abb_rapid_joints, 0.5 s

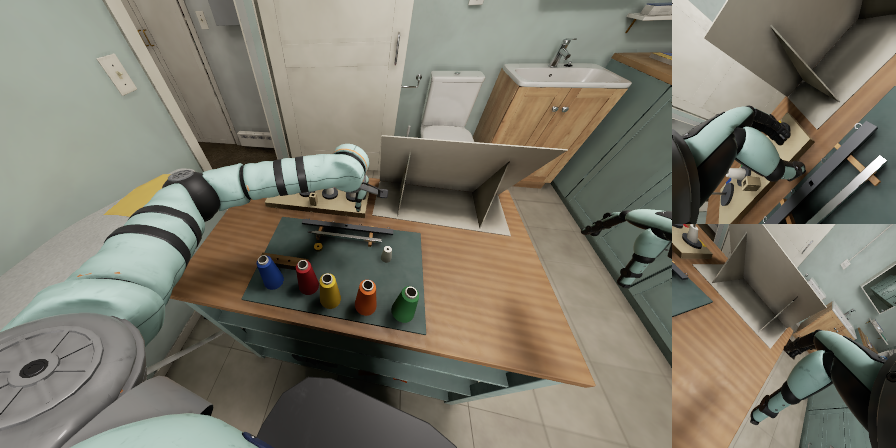R joints 101 95 -92 123 -121 60 -146, 488 -292 233, 0 0 -100, 99 15 0, 81, tips 13 -10 103, 18 89 104, 3 90 105. L joints 73 50 -63 97 71 -90 96, 596 154 126, 1 0 -100, -100 -9 -1, 37, tips 13 -14 104, 18 -64 106, 3 -64 105. Torso joints 235. Base. Camera 142 30 558, 61 27 -74, 36 -93 -5
T_ROB_R: MoveAbsJ [101.5,95.1,-91.5,123.0,-120.7,60.4,-146.4], vmax, fine, tool0;
T_ROB_R: g_MoveTo 80.6;
T_ROB_R: Set_thumb [12.7,-10.4,103.3];
T_ROB_R: Set_index [17.8,89.0,104.3];
T_ROB_R: Set_middle [3.4,89.6,105.3];
T_ROB_L: MoveAbsJ [73.2,50.0,-62.5,96.7,71.4,-90.2,96.3], vmax, fine, tool0;
T_ROB_L: g_MoveTo 37.4;
T_ROB_L: Set_thumb [12.7,-14.2,104.4];
T_ROB_L: Set_index [17.9,-64.5,105.5];
T_ROB_L: Set_middle [3.0,-63.9,105.4];
Set_torso [235.0];
Set_base [0.0,0.0,0.0];

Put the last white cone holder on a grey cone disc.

T_ROB_R: Set_thumb [12.6,-10.3,103.3];
T_ROB_L: MoveAbsJ [75.1,39.4,-68.0,106.1,72.8,-106.3,119.6], vmax, fine, tool0;
T_ROB_L: g_MoveTo 37.1;
T_ROB_L: Set_thumb [12.9,-14.4,104.4];
T_ROB_L: Set_index [17.9,-64.0,105.5];
T_ROB_L: Set_middle [3.0,-64.1,105.4];
Set_base [0.1,0.0,0.0];
